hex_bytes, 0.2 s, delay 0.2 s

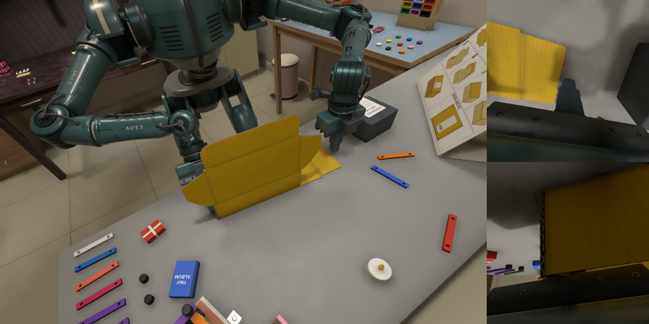R -140 473 319, 21 77 -60, 93 3 37, 8. L 192 470 477, 0 100 -1, 93 0 37, 0. Base. Camera 1198, -10 72 69, 99 14 0

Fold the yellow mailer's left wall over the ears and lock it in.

800800800800800800FFF7F67DC854800800800FFF800800800
